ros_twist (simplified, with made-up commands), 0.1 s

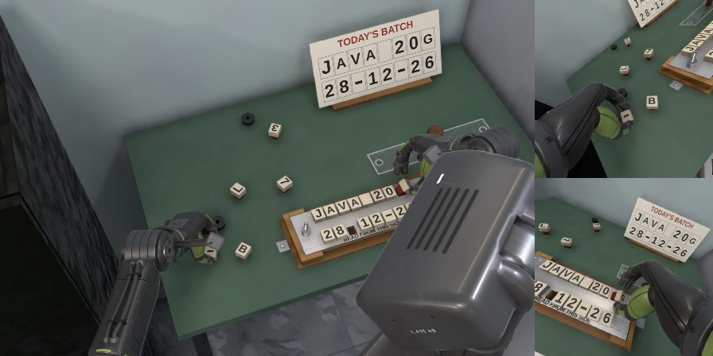R 324 -394 68, 15 31 -94, 89 -46 -1, 35, tips 15 22 124, 24 72 125, 6 72 125, -10 40 66, -22 39 59. L 516 -38 34, -19 -17 -97, -65 76 -1, 21, tips 15 -29 124, 24 -64 125, 7 -65 125, -10 -42 56, -22 -42 51. Base. Camera -29 304 1130, 43 -40 -81, -73 -68 -5

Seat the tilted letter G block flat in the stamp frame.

right_twist: {linear: {x: 0.003, y: -0.008, z: -0.018}, angular: {x: 0.00, y: 0.00, z: 0.03}}
right_gripper: {position: 0.035}
right_thumb: {thumb_x: 0.000, thumb_y: 0.000, thumb_z: 0.000}
right_index: {index_x: 0.000, index_y: 0.000, index_z: 0.000}
right_middle: {middle_x: 0.000, middle_y: 0.000, middle_z: 0.000}
right_ring: {ring_x: 0.000, ring_y: 0.000, ring_z: 0.000}
right_little: {little_x: 0.000, little_y: 0.000, little_z: 0.000}
left_twist: {linear: {x: 0.000, y: 0.000, z: 0.000}, angular: {x: 0.00, y: 0.00, z: 0.00}}
left_gripper: {position: 0.006}
left_thumb: {thumb_x: 0.000, thumb_y: 0.000, thumb_z: 0.000}
left_index: {index_x: 0.000, index_y: 0.000, index_z: 0.000}
left_middle: {middle_x: 0.000, middle_y: 0.000, middle_z: 0.000}
left_ring: {ring_x: 0.000, ring_y: 0.000, ring_z: 0.000}
left_little: {little_x: 0.000, little_y: 0.000, little_z: 0.000}
cmd_vel: {linear: {x: 0.000, y: 0.000}, angular: {z: 0.00}}
